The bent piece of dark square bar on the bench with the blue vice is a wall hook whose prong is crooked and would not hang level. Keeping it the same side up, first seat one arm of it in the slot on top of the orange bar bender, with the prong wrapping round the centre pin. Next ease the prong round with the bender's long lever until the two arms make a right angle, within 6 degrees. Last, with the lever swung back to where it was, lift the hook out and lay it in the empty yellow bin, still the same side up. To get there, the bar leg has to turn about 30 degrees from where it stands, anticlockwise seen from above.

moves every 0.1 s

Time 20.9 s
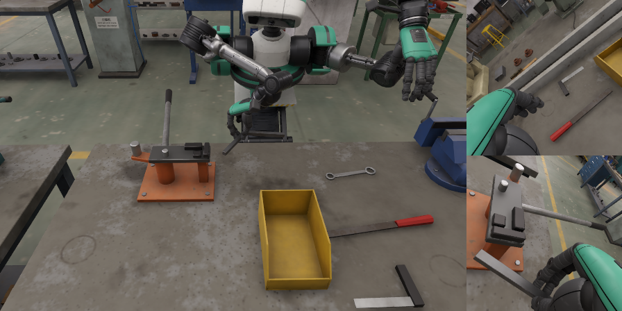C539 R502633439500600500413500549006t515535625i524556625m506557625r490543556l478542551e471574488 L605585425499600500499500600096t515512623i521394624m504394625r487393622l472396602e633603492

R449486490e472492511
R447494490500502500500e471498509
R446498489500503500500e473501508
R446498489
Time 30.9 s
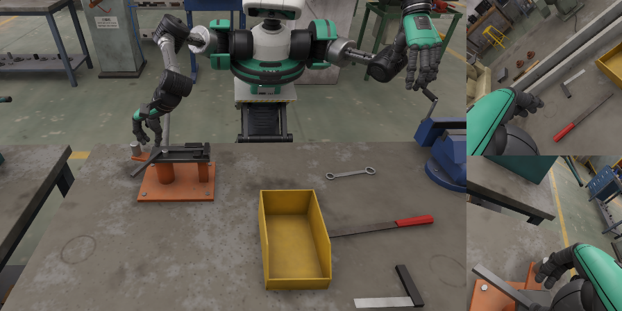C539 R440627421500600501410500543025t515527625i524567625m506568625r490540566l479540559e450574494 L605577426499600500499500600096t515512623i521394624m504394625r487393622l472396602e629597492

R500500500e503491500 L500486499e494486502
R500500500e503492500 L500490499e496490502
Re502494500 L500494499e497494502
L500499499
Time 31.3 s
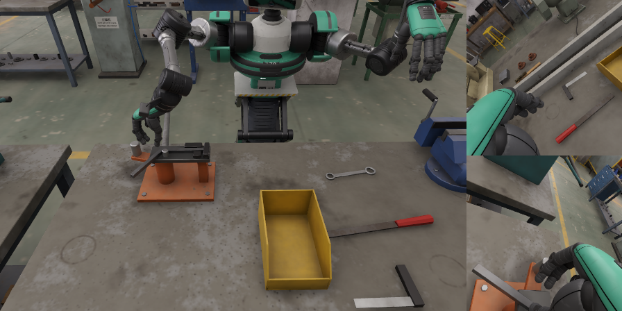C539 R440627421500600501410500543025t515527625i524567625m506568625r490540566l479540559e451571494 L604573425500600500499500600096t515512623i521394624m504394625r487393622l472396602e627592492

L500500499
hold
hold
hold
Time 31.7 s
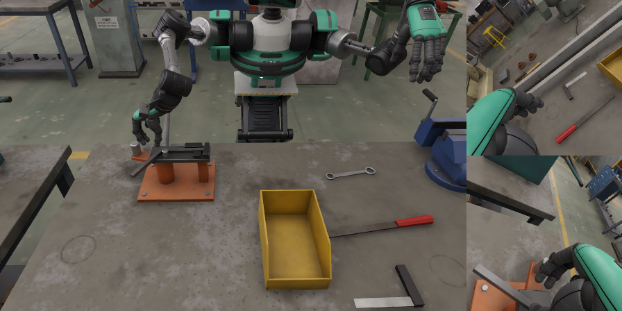C539 R440628421500600501410500543025t515527625i524567625m506568625r490540566l479540559e451571494 L604573425500600500499500600096t515512623i521394624m504394625r487393622l472396602e627593492

Rt500499500i500501500
Rt500495501i500507502m500503501r500500502l500499501
Rt500483502i499519502m500513502r500499515l501497507
Rt500470500i498530500m499527502r498510540l500502528
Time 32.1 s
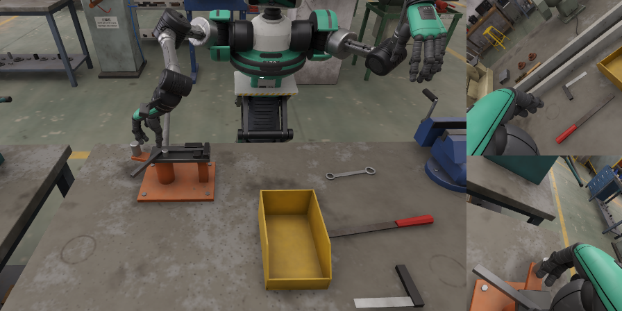C539 R440627421500600501410500543047t515516626i524581628m506576627r490538576l479537564e451571494 L604573425500600500499500600096t515512623i521394624m504394625r487393622l472396602e627592492

Rt500468497i497530497m498532499r497543553l496527546
Rt500477496m498524498r496567537l492561536
Rm499513498r499549514l492558515
Rr501522499l497534497
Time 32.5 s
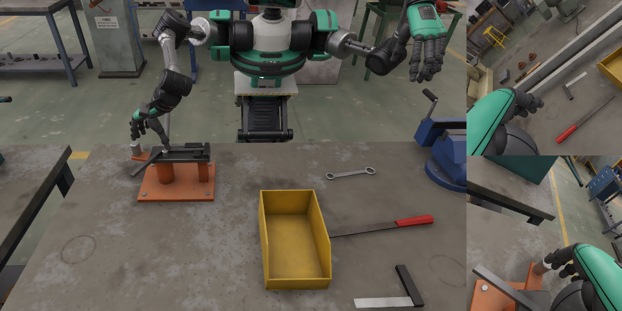C539 R440627421500600501410500543096t515488623i521605624m504605626r487599623l471595607e451571494 L604573425500600500499500600096t515512623i521394624m504394625r487393622l472396602e627592492

Rt500499500r501510498l500512495
Rl501507496
R499501506500499499500t500512502i500495501m500495500r500495499l500496502
R497504519501496497500t500517502i500490501m500490500r500488500l500493504
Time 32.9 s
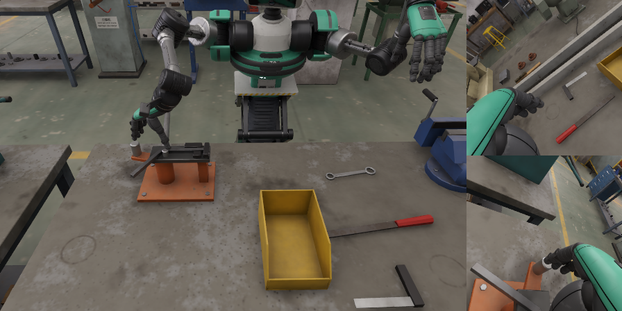C539 R440628423501600501409500542093t515494624i521602625m504603625r488601622l472600605e450570495 L605573425500600500499500600096t515512623i521394624m504394625r487393622l472396602e627592492

R494507533502492495500t500515501i500488501m500488500r500488500
R492510544503489492500t500511500i500489500m500488500r500489500l501493503
R491512551504488491500t500510500i500489500m500488500r500488500l501492502
R492513553505487491500t500506500i500489500m500488500r500489500l500491502
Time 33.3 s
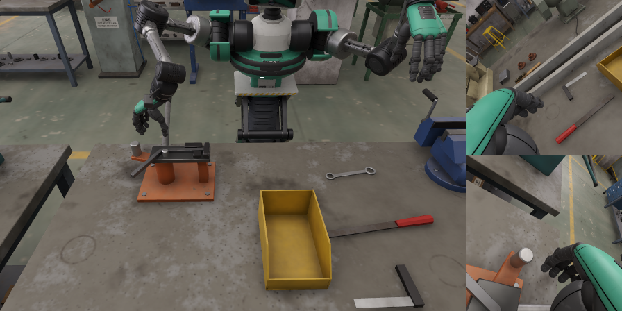C539 R437632442511599506404509527062t515510625i521586626m504587625r488585622l473589609e432568510 L604573425500600500499500600096t515512623i521394624m504394625r487393622l472396602e627592492

R493513552505487491500t500505500i500496500m500495500r500495500l500494501e457520546
R493513552505487491500i500496500m500495500r500497500l500496500e461529546
R492513552505487491500t500507499m500498499r500499500e465537549
R492513552505486491500t500499500i500499500m500498500l500500499e471544549
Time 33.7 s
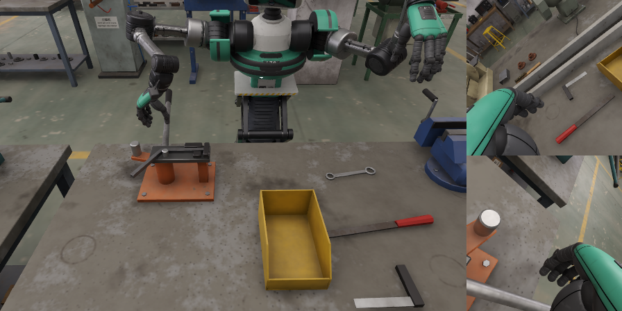C539 R435638465523596515403521509050t515515624i521581626m504581625r488581622l473583609e415580530 L605573425500600500499500600096t515512623i521394624m504394625r487393622l472396602e627592492

R492513552505487491500t500505500i500497500m500497500l500499500
R492514552505487491500t500498500i500499500m500499500
R492514552505487491500l500499500e492542552
R492513552504487491500m500501500e499535556
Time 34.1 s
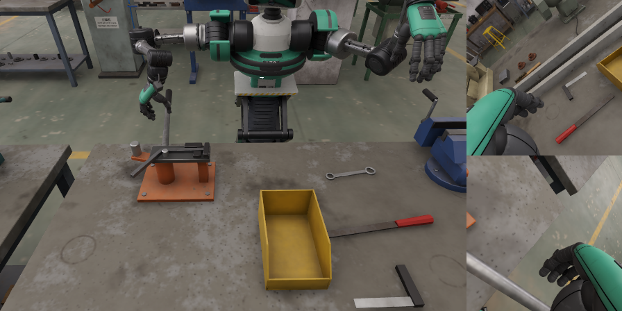C539 R432643487531591526406534492050t515514624i521580626m504580625r488581622l473582609e408599553 L604573425500600500499500600096t515512623i521394624m504394625r487393622l472396602e627592492

R493516548504489493500t500501500i500499500r500496500l500496500e504523551
R499520540504492495500t501509499i500495499m500498500e505511544
R504523529503495496500t500501500i500498500m500499500r500499500l500498500e505500531
R507524518501497498500t500505500i500497500m500498500r500499500l500499500e504495519
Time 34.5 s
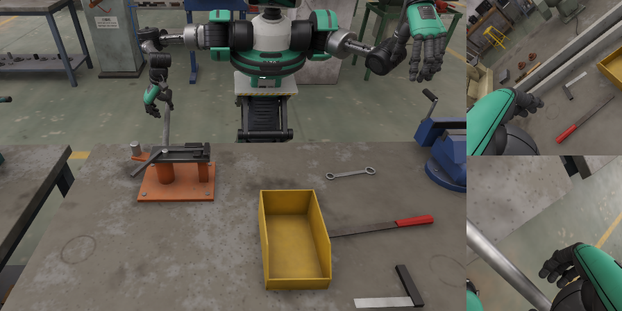C539 R433652503535588533411542483045t515518624i521577625m504579625r488578622l473579609e411605572 L604573425500600500499500600096t515512623i521394624m504394625r487393622l472396602e627592493

R509524510t501516497i500491499m500495499r500499500e502494509
R510524508t500501500i500499500m500499500e501494505
R509523509t500495500m500499500e501495505
R508520508t499490502e501497504
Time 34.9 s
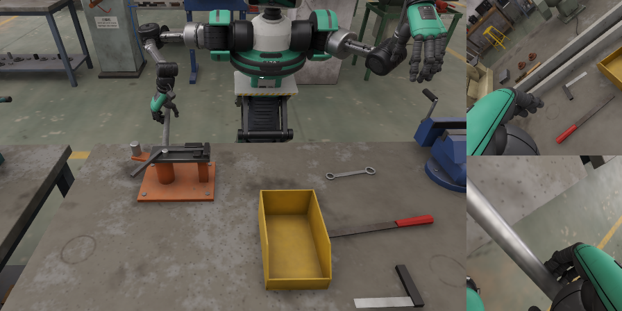C539 R437662507535588533411542482040t515520624i521575625m504577625r488577622l473578609e411603575 L604573425500600500499500600096t515512623i521394624m504394625r487393622l472396602e627592492

R507516507t500495501
hold
hold
hold
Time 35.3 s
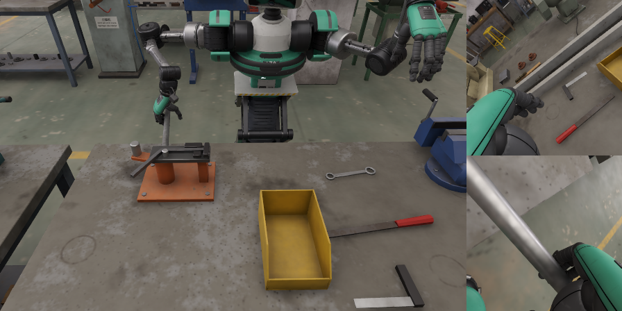C539 R438665508535588533411542482044t515517625i521576625m504576625r488577622l473578609e411602576 L604573425500600500499500600096t515512623i521394624m504394625r487393622l472396602e627592492

R487500504501496502500t500506500i500495500m500496500r500495500l500495500
R473500509501491504500t500512500i500489500m500490500r500489500l500489500
R462500512500488505500t500505499i500498500m500499500r500494500l500495500e510502526
R455500511500486505500t501518495i500491498m500496499r500495500l500496500e511502526
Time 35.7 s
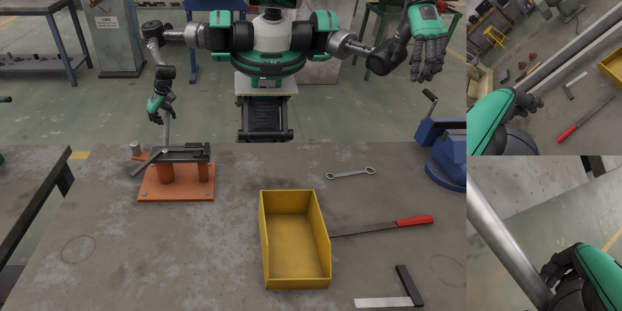C539 R428665511525589538412537470046t525510625i521569625m504571625r488569622l472571609e413602582 L606573425499600500499500600096t515512623i521394624m504394625r487393622l472396602e627593492

R444501510500486506500t497543487i499485495m500494498e511497526
R436502509500486505500t496559479i499479492m500489496l500498500e511497526
R433504509499486504500i500486494e511498522
R433505505498487503500t494535485i500494498m500496499e509499517
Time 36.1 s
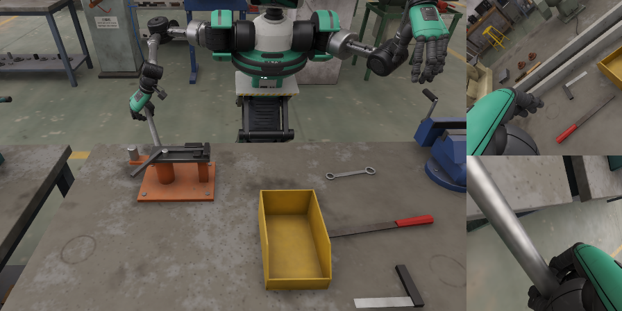C539 R407665515507590542418529451000t528544617i520552619m504561621r488567622l472569609e417601590 L605573425499600500499500600096t515512623i521394624m504394625r487393622l472396602e627593492

R436502499498487503500t493519493i500500501m500500501e505499509
R439499494498488504500t492510497i500502501m500503501e501498502
R441497490499488505500t491503500i500506502m500505502e497498495
R441497488500489506500t489482507i501511505m500503503r500498500l500498500e495501491
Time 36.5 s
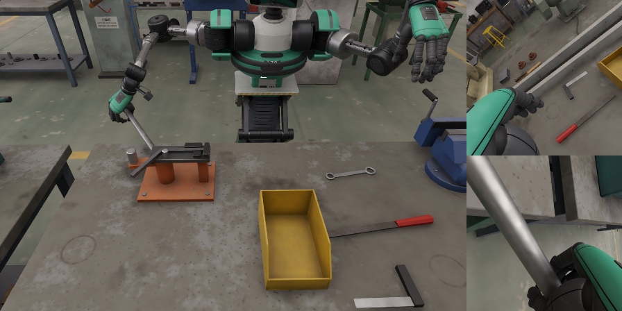C539 R386666512489590541427521435007t528539620i520557622m504564623r488567622l472569609e418600592 L606573425499600500499500600096t515512623i521394624m504394625r487393622l472396602e627592493

R441497486501490507500t487482507e493501487
R439497488502491508500t482488504l500499500e492500483
R437499489502491509500t476502501e492499482 L494497502
R435500492502491509500t473511500i500501500 L492497503
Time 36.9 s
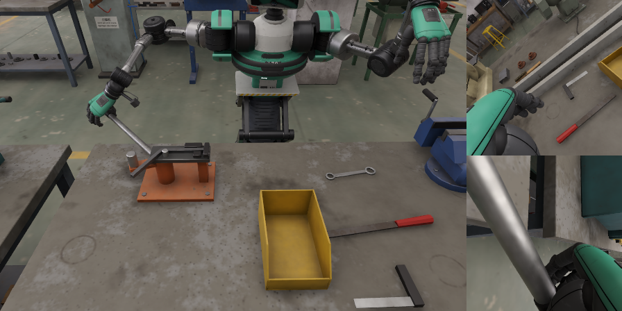C539 R365664505468585542434512426042t520507626i521564626m504565625r488565622l472567609e415599585 L606573424499600500499500600096t515512623i521394624m504394625r487393622l472396602e627593492

R442501484501490508500t482520499 L491496503
R447501475501490508500t484526497 L495499499
R451501467501490509500t488530497e491501470 L499502496
R453500465501491510500t493532496e491504466 L500502496
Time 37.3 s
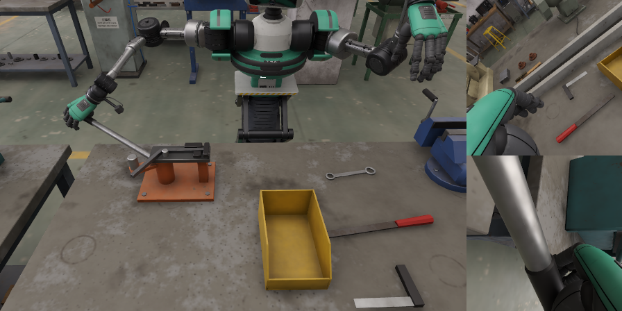C539 R345664497450578538444505417034t507515625i521565625m504565625r488565622l472567609e411598576 L605573425499600500499500600096t515512623i521394624m504394625r487393622l472396602e627593493

R455499465500491510500t497532495
R457499467500492510500t499529494
R464500472500493508500t500526494 L495499499
R472499478500495505500t500522494 L496500498
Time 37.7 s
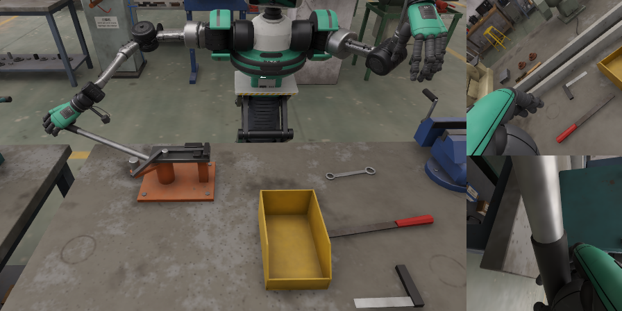C539 R330663486436570532453497412018t511531624i521565625m504565625r488565622l472567609e409599562 L605573425499600500499500600096t515512623i521394624m504394625r487393622l472396602e627593493

R483499485t500519495 L497500497
Rt500516495
Rt499515496
Rt499514496
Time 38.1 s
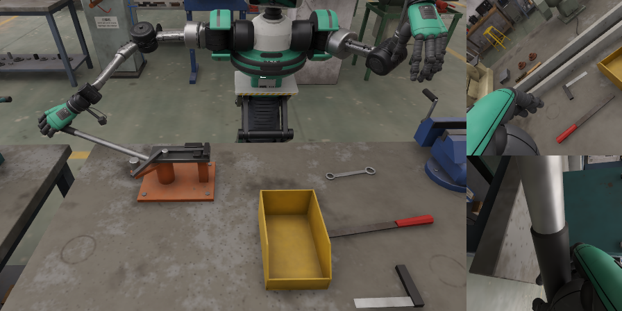C539 R328663484435569531454496411016t514534623i521565625m504565625r488565622l472567609e408599559 L605573425499600500499500600096t515512623i521394624m504394625r487393622l472396602e627592492

R497500495t499512497
R501500499501501498500
R505501502501502496500t498511497
R505500502t499508498 L499500499
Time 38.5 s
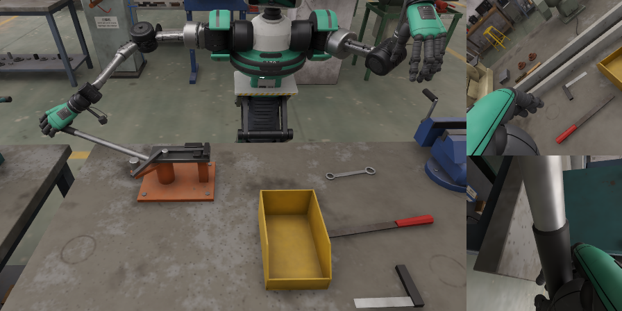C539 R329664485437571532453498412010t513540622i521565625m504565625r488565622l472567609e408599561 L604573425500600500499500600096t515512623i521394624m504394625r487393622l472396602e627592492

R503499499t500503499
Rt501499500
Rt501496501
Rt501495501
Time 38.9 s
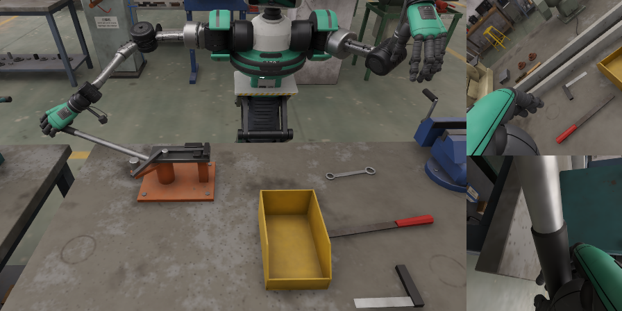C539 R329663485437571532453499412012t514538623i521565625m504565625r488565622l472567609e408598561 L605573425500600500499500600096t515512623i521394624m504394625r487393622l472396602e627592492

R501499499t501494501 L500503500
R500499500t501494501e500507503 L500506499e501506499
R500499501t501494501e501512505 L500510499e502510498
Re501515505 L500514499e503513497
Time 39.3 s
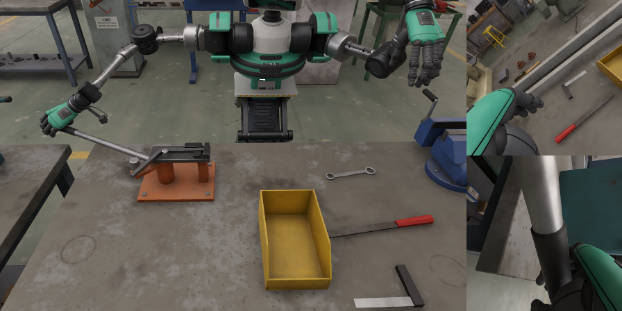C539 R329663485438571532453499412018t515531624i521565625m504565625r488565622l472567609e409601562 L605576425500600500499500600096t515512623i521394624m504394625r487393622l472396602e627595492

R500498500e501515505 L500515499e505515497
Re501518505 L500517500501500500500e506517497
Re502521505 L501519500e506518497
R500498500e502521505 L500518500e507518498
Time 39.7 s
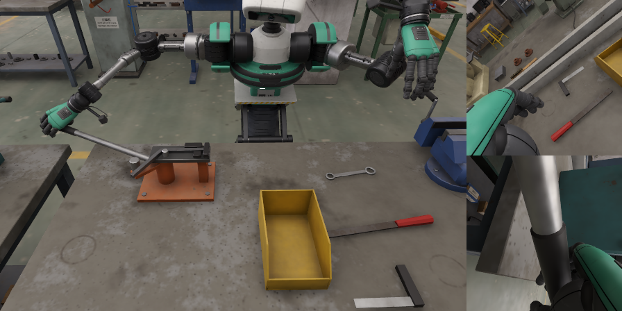C539 R330663485438571532453499412020t515529624i521565625m504565625r488565622l472567609e409609564 L605585424500600501499499600096t515512623i521394624m504394625r487393622l472396602e630602491

Re502520504 L500519501e507519498
R500500501e502518502 L500519501e508519498
Re502519502 L500516501e507517497
Re502518501 L500514500e506515497
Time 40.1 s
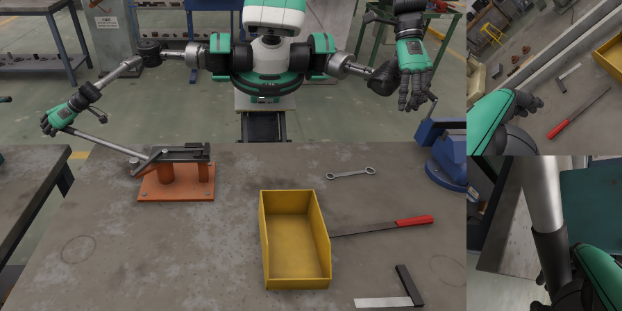C539 R330663485438571532453499412020t515529624i521565625m504565625r488565622l472567609e410617565 L605593424500600501499499600096t515512623i521394624m504394625r487393622l472396602e633611490

R500499500e501514501 L500510501e504512498
R500500501e501509500 L500507502499500500500e504508500
Re500504499
R500501501 L500501502
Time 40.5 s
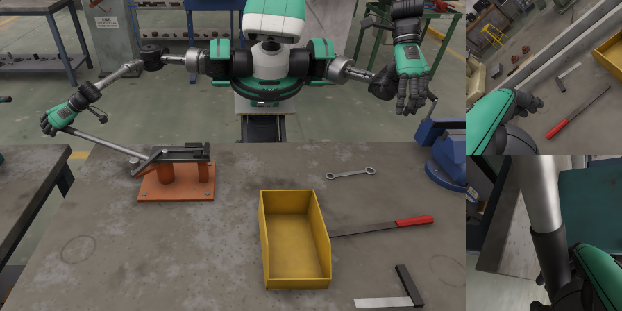C539 R330663485438571533453499412020t515529624i521565625m504565625r488565622l472567609e411621565 L605595425500600500499500600096t515512623i521394624m504394625r487393622l472396602e634614489

hold
L500500500
hold
hold
R497500494499499501500
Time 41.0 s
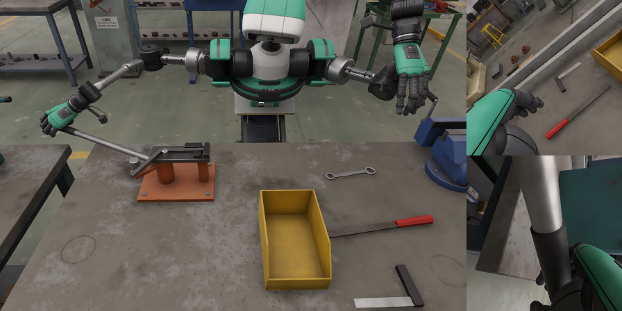C539 R329663485438571532453499412020t515529624i521565625m504565625r488565622l472567609e411621565 L604595425500600500499500600096t515512623i521394624m504394625r487393622l472396602e634614489

R493500488499497502500e498494490
R492500486499496502500e498492489
R491500484499495502500e498494488
R489501481499496501500t499506500e497493483
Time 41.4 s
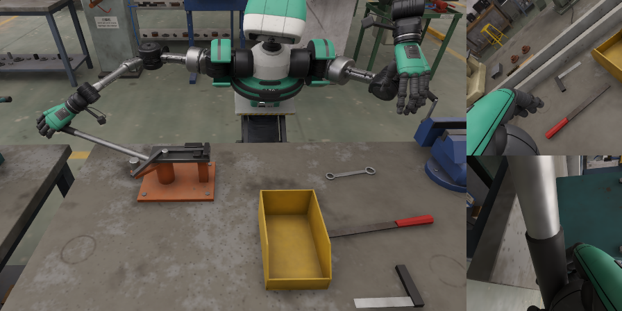C539 R327662481434570527458495409028t517522625i521565625m504565625r488565622l472567609e410619563 L605595426500600500499500600096t515512623i521394624m504394625r487393622l472396602e634614489

R488502478499496501500t498509499e497492481 Le503498502
R489503476499496500500t497512499e497492478
R490503477499496500500t496515499e498492479
R491503478499496500500t496516498e498492479
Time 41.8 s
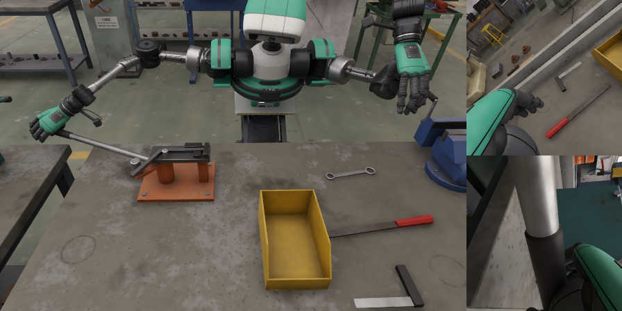C539 R324662474431569519465492407030t517520625i521565625m504565625r488565622l472567609e409614557 L605595425500600500499500600096t515512623i521394624m504394625r487393622l472396602e635614490

R493503481500497500500t496518498e499494482
R494503486t496519497e500496486
R496503491500500499500t496520497e499501491
Rt497520496
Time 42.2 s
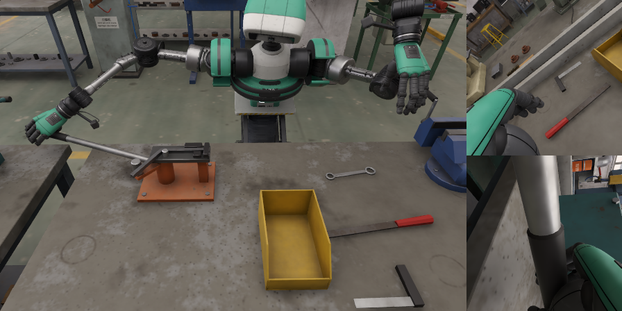C539 R323663470430569516469491406027t515523625i521565625m504565625r488565622l472567609e409611553 L605595426500600500499500600096t515512623i521394624m504394625r487393622l472396602e635614490

Rt498520496
R496502493t497521495
R496501491501499500500
R496501488501498500500t497520495e500499490
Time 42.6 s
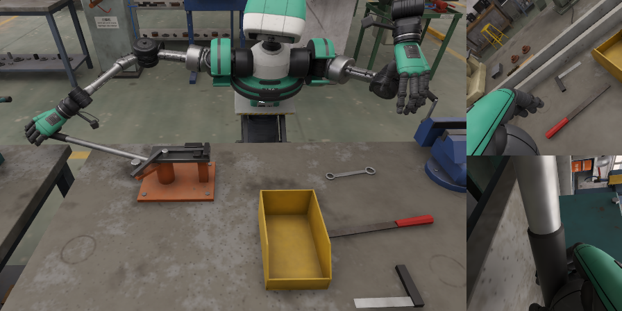C539 R323663470430570516469490405023t515527625i521565625m504565625r488565622l472567609e409612553 L605595426500600500499500600096t515512623i521394624m504394625r487393622l472396602e635614490

R495501486500498500500t498520495e500496486
R496501486500498500500e500496486
Rt498520496
R497501492500499499500
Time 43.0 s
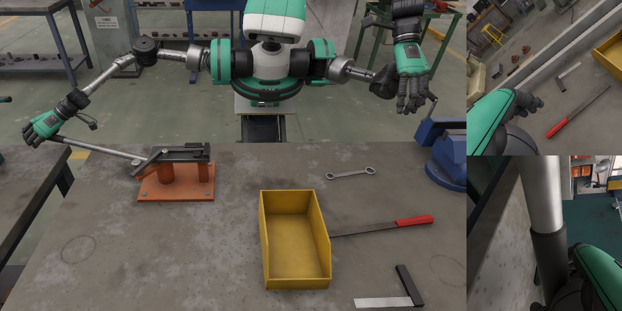C539 R322663467429569513472489405021t514528624i521565625m504565625r488565622l472567609e409609549 L605595425500600500499500600096t515512623i521394624m504394625r487393622l472396602e635614490

hold
R498500494t499520495
hold
R498501492
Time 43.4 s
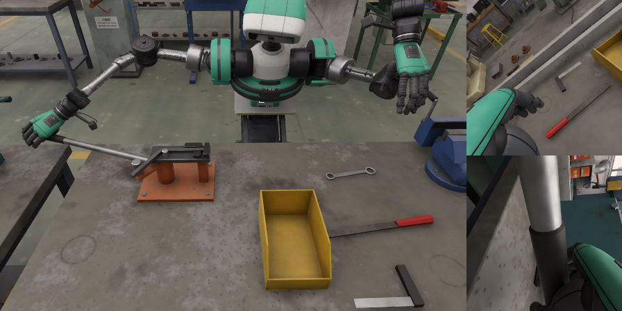C539 R322663467430570512472489405021t514528625i521565625m504565625r488565622l472567609e409609549 L605595426500600500499500600096t515512623i521394624m504394625r487393622l472396602e635614490

R497501490500499500500e500502493
R497501489e500500491
R497501489e500501492
R497501489501499499500t499522494e500503494
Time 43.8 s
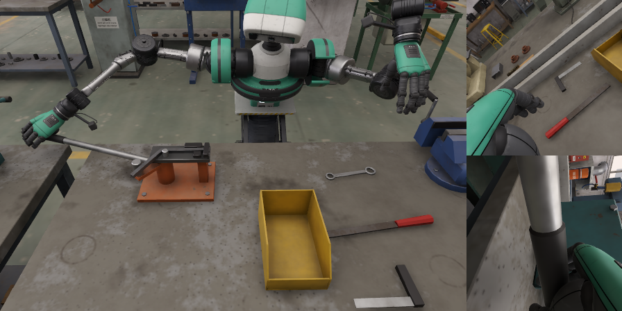C539 R322663466429569511473488404024t515526625i521565625m504565625r488565622l472567609e410608548 L605595426500600500499500600096t515512623i521394624m504394625r487393622l472396602e635614490

hold
Rt500525494
hold
Rt500526494
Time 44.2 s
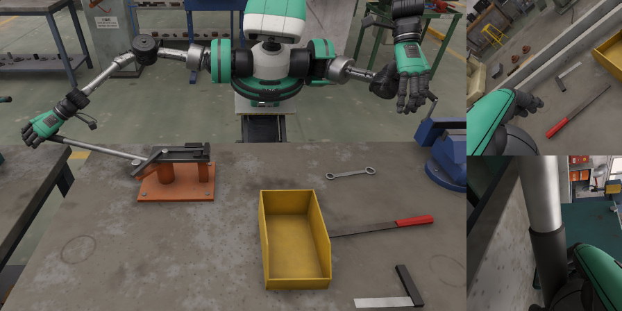C539 R322663466429570510474488404024t515525625i521565625m504565625r488565622l472567609e410607548 L605595426500600500499500600096t515512623i521394624m504394625r487393622l472396602e635614490

R497501490t500527493
R497501489
R497501488500500499500t499528493e499503492
R497501487t499529493e500502492
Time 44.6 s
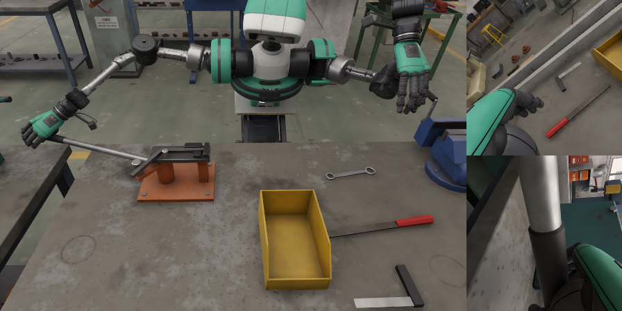C539 R321663466429570510475488404025t515525625i521565625m504565625r488565622l472567609e410607547 L605595426500600500499500600096t515512623i521394624m504394625r487393622l472396602e635614490

hold
Rt499530492
hold
hold
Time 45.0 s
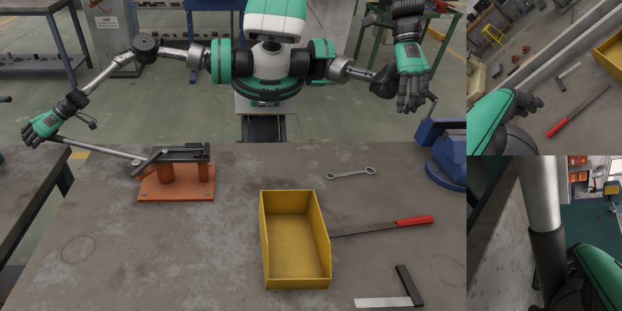C539 R321663466429570509475487404025t515524625i521565625m504565625r488565622l472567609e410606547 L605595426500600500499500600096t515512623i521394624m504394625r487393622l472396602e635614490

hold
R497501487501500499500t499531491
R498501487e499503493
R498502487t498531492e500502493
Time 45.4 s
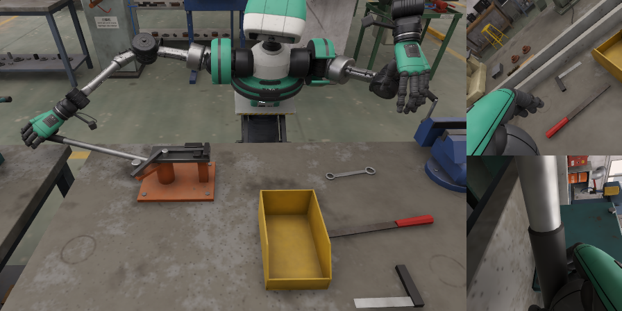C539 R321663466429570509476487404025t515525625i521565625m504565625r488565622l472567609e410606546 L605595426500600500499500600096t515512623i521394624m504394625r487393622l472396602e635614490

R499502486t498530492e500503493
Re500503493
hold
hold
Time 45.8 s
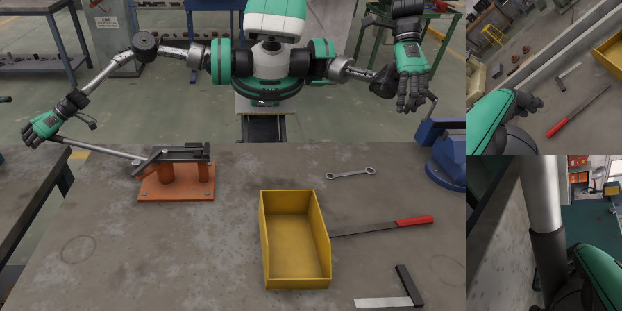C539 R322663465429570509476487404026t514524625i521565625m504565625r488565622l472567609e410604545 L605595426500600500499500600096t515512623i521394624m504394625r487393622l472396602e635614490

hold
L497502494
R499501486
Re500502493
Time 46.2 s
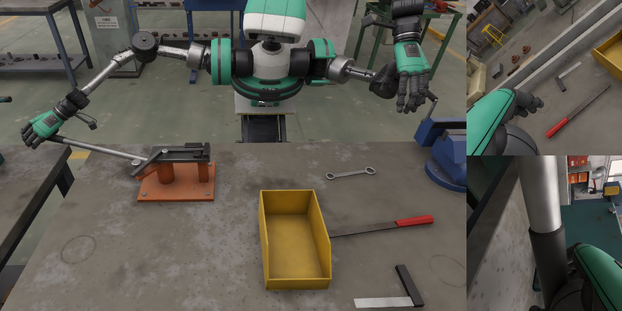C539 R322663465429570509476487404026t514524625i521565625m504565625r488565622l472567609e410604545 L605595426500600500499500600096t515512623i521394624m504394625r487393622l472396602e635614490

R500501486
R500501485e501500492
Re501500492
hold
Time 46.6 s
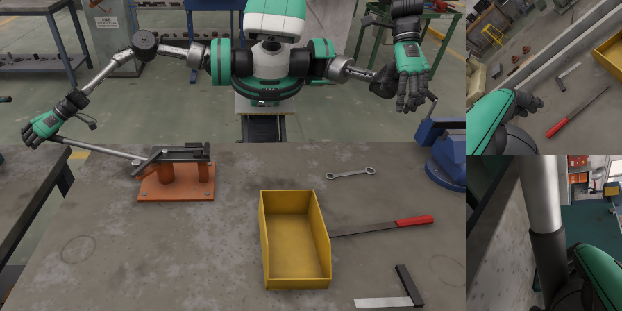C539 R322663465429570509476487404026t514523625i521565625m504565625r488565622l472567609e411602544 L605594426500600499499501600096t515512623i521394624m504394625r487393622l472396602e635614490

R500501485501500500500
hold
hold
R500501485
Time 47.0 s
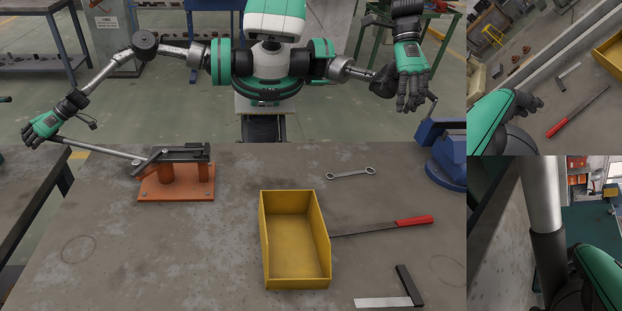C539 R322663465429570508477487404027t513523625i521565625m504565625r488565622l472567609e411602544 L605594427500600499499501600096t515512623i521394624m504394625r487393622l472396602e635614490

R501501485e500501492
Rt501532492e501499491
R501501485
Re501499491
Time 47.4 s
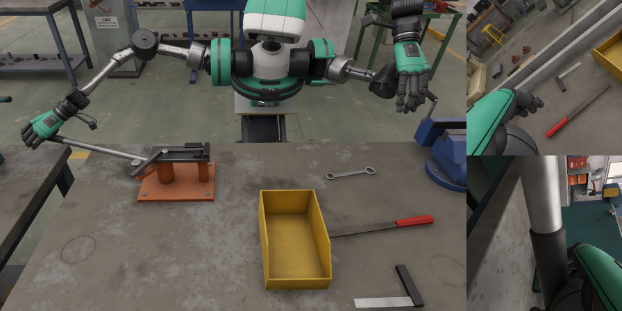C539 R322663465429570508477487404027t513523625i521565625m504565625r488565622l472567609e411601543 L605595426500600499499500600096t515512623i521394624m504394625r487393622l472396602e635614490

R501501485
hold
hold
hold
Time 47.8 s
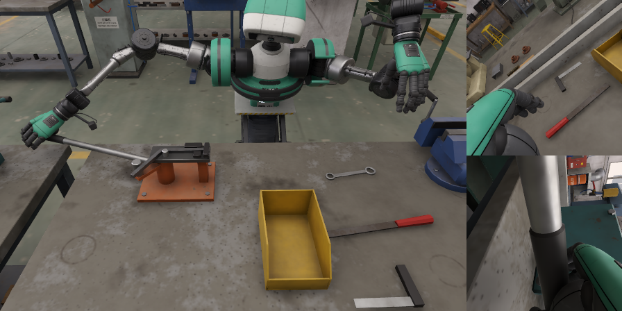C539 R322663465429570508477487404027t513523625i521565625m504565625r488565622l472567609e411601543 L605594427500600499499501600096t515512623i521394624m504394625r487393622l472396602e635614490

R502501484e502497490
Rt502531492e502496488
hold
hold
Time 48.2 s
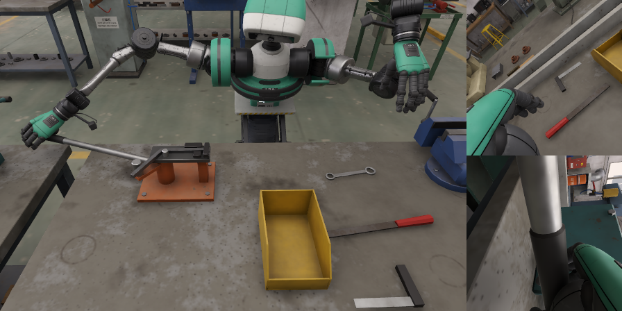C539 R322663465429570507477487404027t513523625i521565625m504565625r488565622l472567609e412599541 L605594427500600499499501600096t515512623i521394624m504394625r487393622l472396602e635614490

Re503495488
hold
Rt503532493
R501501484
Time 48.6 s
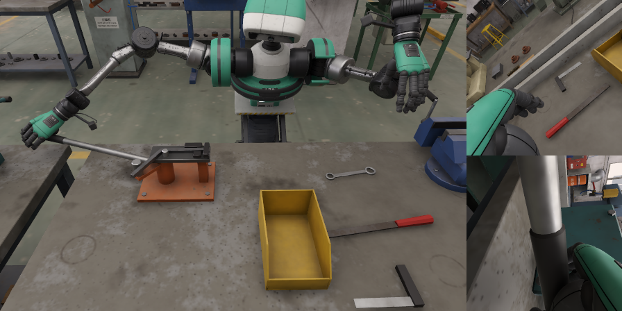C539 R322663465429570507477487404028t513522625i521565625m504565625r488565622l472567609e412598540 L605594427500600499499501600096t515512623i521394624m504394625r487393622l472396602e635614490

Re504495486
Rt504533492
hold
hold
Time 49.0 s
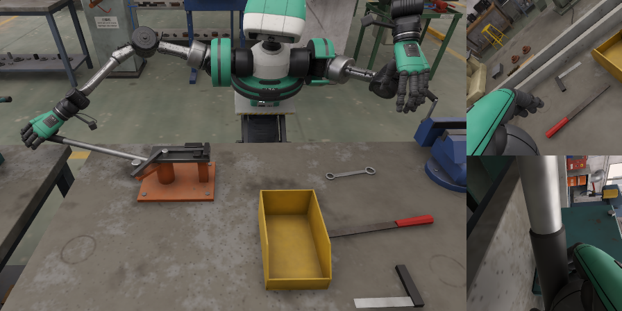C539 R322663465429570507477487404028t513521625i521565625m504565625r488565622l472567609e413598539 L605594427500600499499501600096t515512623i521394624m504394625r487393622l472396602e635614490

hold
hold
hold
hold
